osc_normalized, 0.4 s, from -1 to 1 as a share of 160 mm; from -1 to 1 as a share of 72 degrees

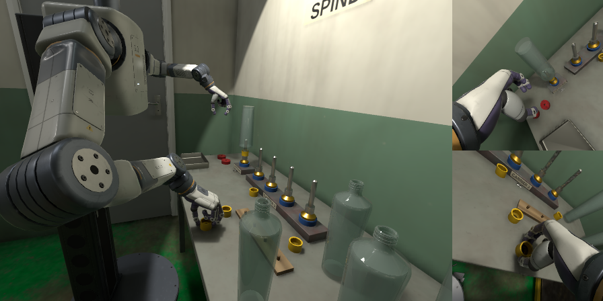R 342 -180 743, 2 0 -100, 100 0 2, 33, tips 15 20 125, 24 68 126, 6 69 126, -10 40 66, -22 39 60. L 440 340 1033, 0 0 -100, -100 0 0, 44, tips 16 -17 124, 24 -76 125, 6 -77 125, -10 -40 66, -21 -39 59. Base. Camera 304 -748 1166, 15 94 -30, 99 -15 4

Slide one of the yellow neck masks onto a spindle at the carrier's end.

[0.027, 0.027, 0.169, 0.000, 0.000, 0.000, 0.68, 0.009, 0.101, -0.022, -0.005, -0.039, -0.013, 0.000, -0.043, -0.016, 0.000, -0.002, -0.025, 0.008, 0.001, -0.029, 0.000, 0.000, 0.000, 0.000, 0.000, 0.000, 0.07, 0.000, 0.000, 0.000, 0.000, 0.000, 0.000, 0.000, 0.000, 0.000, 0.000, 0.000, 0.000, 0.000, 0.000, 0.000, 0.000, 0.000, 0.000]
